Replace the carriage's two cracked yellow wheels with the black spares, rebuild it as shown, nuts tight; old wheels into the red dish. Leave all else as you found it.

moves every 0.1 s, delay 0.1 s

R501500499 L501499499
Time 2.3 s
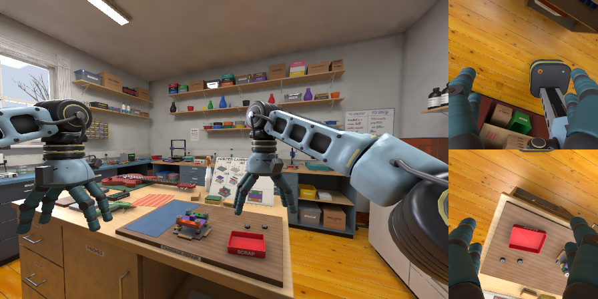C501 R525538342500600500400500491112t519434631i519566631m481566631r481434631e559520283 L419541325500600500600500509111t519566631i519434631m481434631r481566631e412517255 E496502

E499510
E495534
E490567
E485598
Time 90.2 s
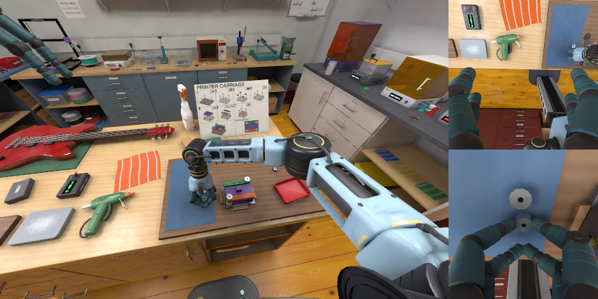C544 R483636315506596472598499518015t519485631i519516631m481506627r481494627e552566312 L409523319500600500598500519111t519566631i519434631m481434631r481566631e410500249 E490545

R502486499500502501500t500497500i500503500m500503500r500497500
R501473499500514501500t500495500i500504500m500505500r500495500e510484504
R503462500500530501500t500492500i500507500m500511502r500489502e520480505
R510453504500545500500t500494500i500504500m500512503r500488503
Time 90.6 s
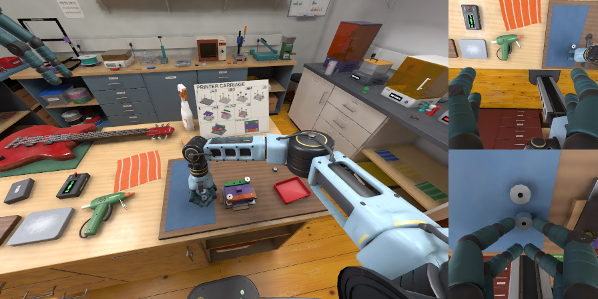C544 R483630315503596472600500510023t519481631i519520631m481510627r481490627e556562313 L409523319500600500598500519111t519566631i519434631m481434631r481566631e410500248 E490545

R521452509499555500500t500497500m500510503r500490503
R537463516499561501500m500507502r500493502
R550478522499565501500
R560489526499568501500
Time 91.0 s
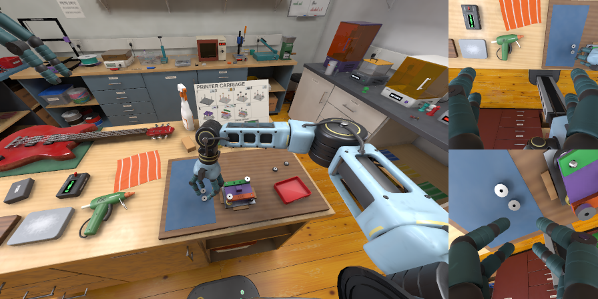C544 R490617319485596476587501450031t519477631i519523631m481521631r481479631e575556312 L409523319500600500598500519111t519566631i519434631m481434631r481566631e410500249 E490545

R565495528499569500500
R564499527499567500500m500501500r500499500
R559503525499562500500
R547508520499551500500
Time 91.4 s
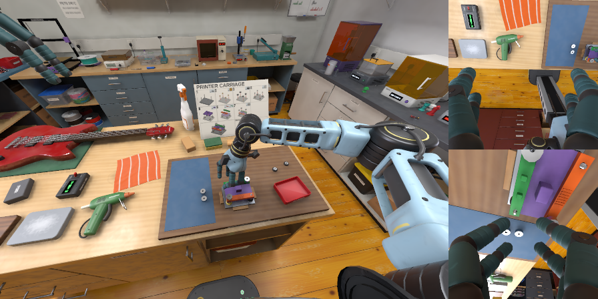C544 R509615329472596493528501404031t519477631i519523631m481523631r481477631e597554303 L409523319500600500598500519111t519566631i519434631m481434631r481566631e409500249 E490545

R535513515499540500500
R521518508499525500500
R510520504500513500500
R503515501
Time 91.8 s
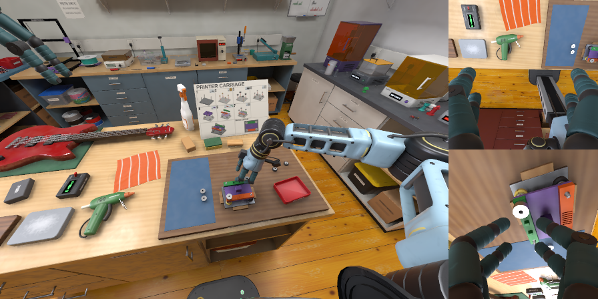C544 R520620335471596504485500401031t519477631i519523631m481523631r481477631e604556298 L409523319500600500598500519111t519566631i519434631m481434631r481566631e409500249 E490545

hold
hold
hold
R500500498
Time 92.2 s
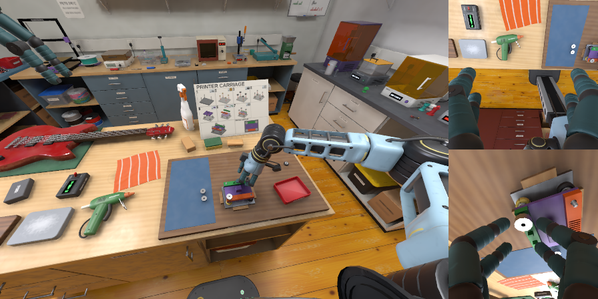C544 R521623335471596505482500402031t519477631i519523631m481523631r481477631e604556298 L409523319500600500598500519111t519566631i519434631m481434631r481566631e410500249 E490545

hold
Rt500511500i500488500m500489500r500511500
R500500499500502500500
Rt500503499i500495498m500496499r500504499
Rt500512495i500481491m500482492r500518492
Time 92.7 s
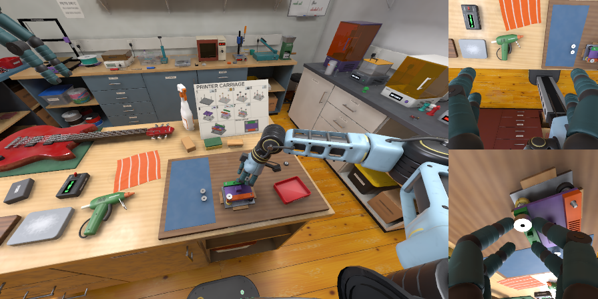C544 R520623335471596506481500402017t519483631i519516632m481515631r481485631e604557298 L409523319500600500598500519111t519566631i519434631m481434631r481566631e410500249 E490545

Rt500523487i500465478m500468480r500532480
Rt500530482i500458469m500462471r500538471
R500499499m500470477r500530477
R500500499t500529483i500457468m500469476r500531476
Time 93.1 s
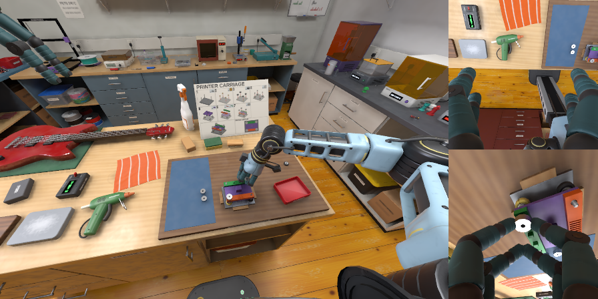C544 R520623335471596506481500402013t519485629i519515630m481505626r481495626e604557298 L409523319500600500598500519111t519566631i519434631m481434631r481566631e410499248 E490545

R500500497500487500500e496498503
R500500495500464499500
R500500494500456500500
R500500495500467500500
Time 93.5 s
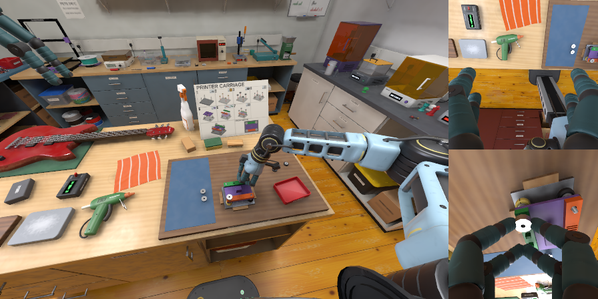C544 R520624334471596497509500400013t520486629i519515630m481505626r481495626e603557299 L409524319500600500598500519111t519566631i519434631m481434631r481566631e409500248 E490545

hold
R500500498500493500500
R500500499
hold
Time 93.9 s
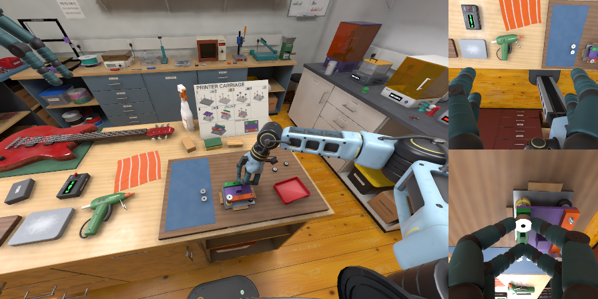C544 R520624333472596493524500403013t520486629i519515630m481505626r481495626e602557300 L409524319500600500598500519111t519566631i519434631m481434631r481566631e409500248 E490545

hold
R501500497501477500500t499526486i500459471m500472479r500528479
R502499494501455500500t499522490i501464478m500477485r500523485
R504499493500438500500t499519491i501468481m500481488r500519488
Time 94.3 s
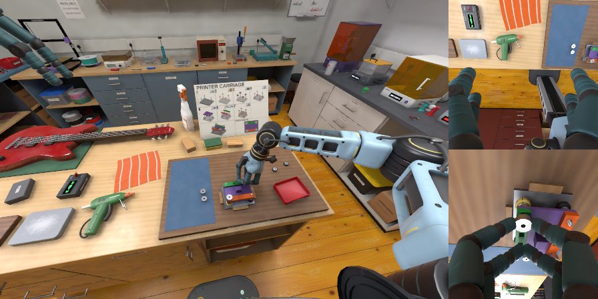C544 R520624333473596490535500406013t519485629i519515630m481505626r481495626e601557300 L409524319500600500598500519111t519566631i519434631m481434631r481566631e409500249 E490545

R505499493500431500500t499517493i501471485m500484491r500516491
R506499494499429500500t500516494i501473486m500486492r500514492e474500516
R507499495500429500500t500515494i501475487m500487493r500513493e473496516
R508499497500429500500t500514495i501476489m500488494r500512494
